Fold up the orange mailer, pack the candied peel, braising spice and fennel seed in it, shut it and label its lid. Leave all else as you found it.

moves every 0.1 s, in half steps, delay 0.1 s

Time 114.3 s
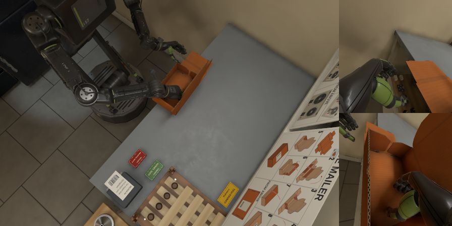C572 R509794371495600498594506534052t515514624i521581626m504581625r487581622l473583609e419726342 L524804441566557451442497419063t515492625i521414625m504414625r487414622l473412609e450772513

Ri500504500
hold
Ri500503500
Ri500503501 L503500497t500499500i500501500m500501500r500501500l500501500
L522500485t500496500i500503500
Ri500503501 L545500468t500499500i500501500r500501500
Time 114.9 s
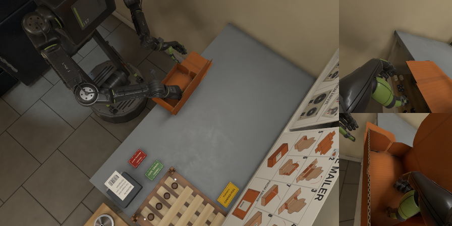C572 R509795371495600497594506534052t515514624i521581625m504580625r487581622l473583609e419726342 L525804441566557451442497419062t515491625i521415625m504415625r487414622l473413609e450772513

Ri501502501 L556496462
L551492465e536502463
L533480478
Ri500502501 L512464492
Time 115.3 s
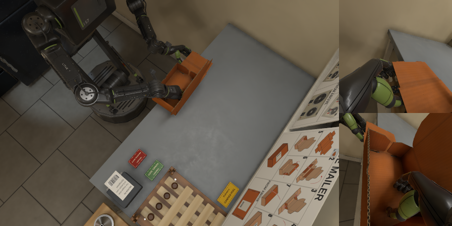C572 R509795371495600498594506534052t515514624i521581625m504580625r487581622l473583609e419726342 L536803434566557451442497419060t515490625i521415625m504415625r487414622l473413609e456773505

L503446494
L499434489500502503500t502500500
L502434477503506511500t503500500e525498485
L504442463507512519500t504500500e537496471
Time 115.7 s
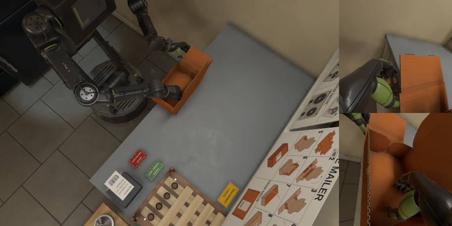C572 R509794371495600498594506534052t515514624i521581625m504580625r487581622l473583609e419726342 L536792432564559450441496420060t512491624i521415625m504415625r487414622l473413609e458773504

L507454453511516523500t504501500e542494460
L510464447514518523500t504501500e546492449
Ri500502501 L511468446517514523500e548490435
L511468446518508522500t502501500e547486421
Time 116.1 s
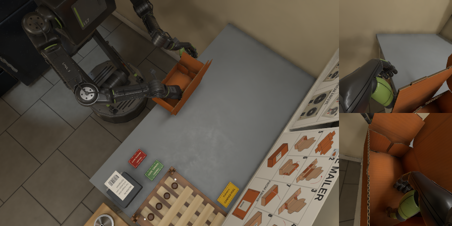C572 R509794371495600498594506534052t515514624i521580625m504580625r487581622l473583609e419726342 L537784423547572449433492426060t516490624i521415625m504415625r487414622l473413609e467771496

L513456455515504516500t501502500e543482428
L514444472513502506500e538480446
L504438477509500502500e532480453
L493444475507500504500t500505500
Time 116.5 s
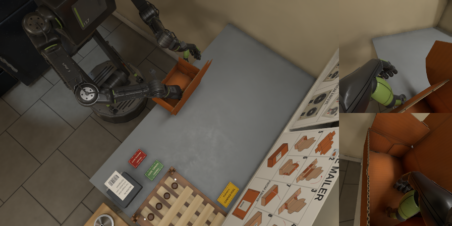C572 R509794371495600498594506534052t515514624i521580625m504580625r487581622l473583609e419726342 L539774415538581456431493428059t516489624i521415625m504415625r487414622l473413609e476768483

L481470467506500505500
L471502458507500507500t499504500
Ri500503501 L471528458507500507500t499505500
L474546463506500505500t499509500
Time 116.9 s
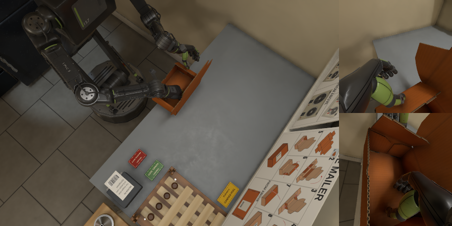C572 R509794371495600498594506534052t515514624i521580626m504580625r487581622l473583609e419726342 L535770408534585460432493427056t516486624i521415625m504415625r487414622l473413609e479765473

L483558477507500507500t499510500
L492564490509500508500e489506501
L499546499t498505499e497504506
L501520501501500501500t498501499e499502504
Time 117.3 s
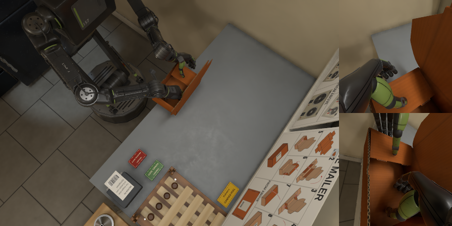C572 R509794371495600498594506534052t515514624i521581626m504580625r487581622l473583609e419726342 L532782404530588464432494427065t516495624i521415625m504415625r487414622l473413609e475766469

L501506501
Ri500503500 Lt497498500
Lt497496501
Ri500502500 Lt497498501i500504500m500504500r500503500l500504500
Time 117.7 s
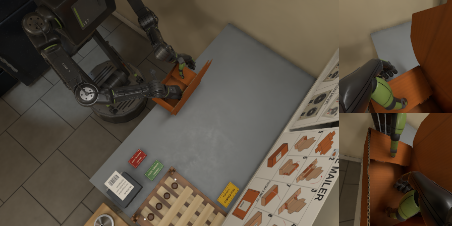C572 R509795371495600498594506534052t515514624i521581625m504580625r487581622l473583609e419726342 L532783404530589464432493427066t516496624i521415625m504415625r487414622l473413609e475766469

L499502507t498498500i500505500m500505500r500505500l500505500
L498502511503498497500t499499500i500505500m500505500l500505500
L498506511506498497500i500505500m500505500r500505500l500505500
L499510507506498497500i500505500m500505500r500505500l500505500
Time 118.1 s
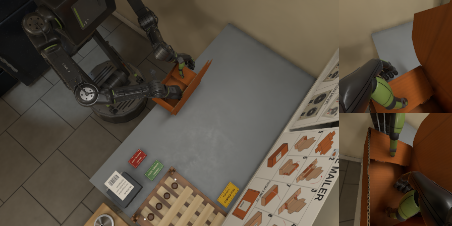C572 R509795371495600498594506534052t515514624i521581625m504580625r487581622l473583609e419726342 L531783405531589465432495427062t518497624i521421625m504420625r487419622l473419609e475766470

L500514506506498497500i500505500m500505500r500505500l500505500
Ri500501501m500500501 L499516504504498496500i500505500m500505500r500505500l500505500
L500516503504496496500i500505500m500505500r500506500l500505500
L499516501504496496500i500505500m500505500r500506500l500505500
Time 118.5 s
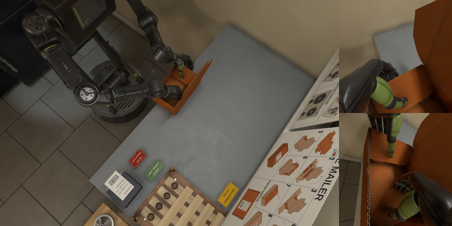C572 R509795371495600498594506534052t515514624i521581625m504580625r487581622l473583609e419726342 L531786405533589468433498426054t518496624i521427625m504427625r487426622l473426609e474767470

Ri500501501 L500514500i500505500m500505500r500506500l500505500
L500516503i500505500m500505500r500506500l500505500
L500516503i500505500m500505500r500506500l500505500
Ri500501501m501501500 L503516503i500505500m500505500r500506500l500505500
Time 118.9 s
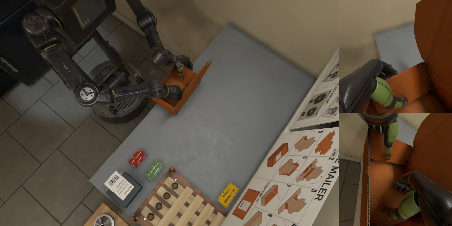C572 R509795371495600498594506534052t515514624i521580625m504580625r487581622l473583609e419726342 L531788405535589470434500425048t517496624i521433625m504433625r487433622l472432609e473767470

L501514501i500505500m500505500r500506500l500505500
L501514501i500505500m500505500r500506500l500505500
L501512501i500505500m500505500r500506500l500505500
Rm500501501 L501510501i500505500m500505500r500506500l500505500
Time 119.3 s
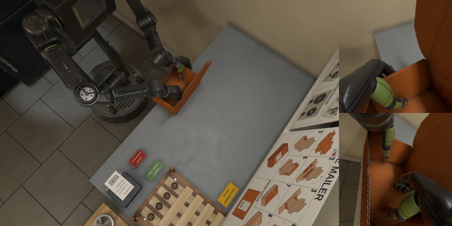C572 R509794371495600498594506534052t515514624i521580625m505580625r487581622l473583609e419726342 L531791405535589470434500425042t517496624i521440625m504440625r487441622l472438609e472768470

Rm499501501 L499506501i500506500m500505500r500506499l500505500
L500504500i500500499m500505500r500505500l500505500
L500502500t499492500i499503499m500501499r500501500l500505500
L499500499497500503500t499478499i499509497m500503498r500502499
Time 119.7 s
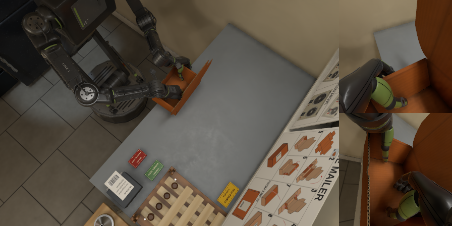C572 R509794371495600498594506534052t515514624i521580625m504580625r487581622l473583609e419726342 L532792406535589470434501424038t517496624i521442625m504445626r487447622l472445609e472768471

L499496499496500504500t500466495i499516494m500506496r501504498
L499492499495500506500t502465493i499519492m500510495r501506497
L500488497492500506500t502473494i499519491r501507497
L500484497492500506500t503469491i497526490m501516494l500504500
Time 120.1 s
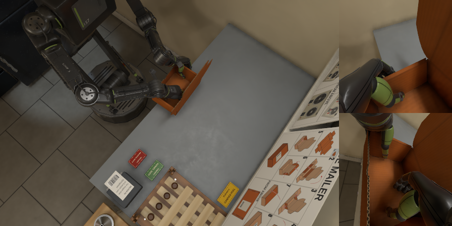C572 R509794371495600498594506534051t515514624i521579625m504579625r487581622l473583609e419726342 L532792406532589468435496424021t516481624i523445625m503446624r487448621l472447609e472768471

Rm499503500 L498482496493502505500t503469491i497526490m502516495
Ri500504500 L497482494494502503500t504471491i499526489m500516495
Ri501505501 Lt503477492i498523488m500514494r500501500
Ri501506501 L497486492494500500500t504476491i497523488r500499501
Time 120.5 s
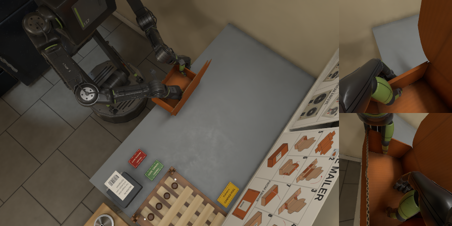C572 R509795370494600497594506534050t515514624i521577625m503579625r487581622l473583609e419726342 L532791407529589465435492425004t515471623i521452625m504453625r488453619l472451609e472768472

Ri501507501m500504501
Ri501508501 Lt504475491i497521489r500501500
Ri501509501 L498486493499502499500
L497492492501502496500
Ri501510501 L498498490505502491500
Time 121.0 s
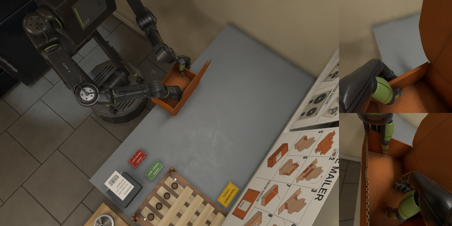C572 R509795370494600497594506534050t515514624i521577625m504580625r487581622l473583609e419726342 L532791407529589465435491425004t515472623i521453625m503454625r488453620l472451609e472768472

Ri501510501 L497504492507502490500
Ri501511501m501503501 L497508492508502491500e504496496
R490528502498500509500 L497510492505502494500e506496497
Rm501501501
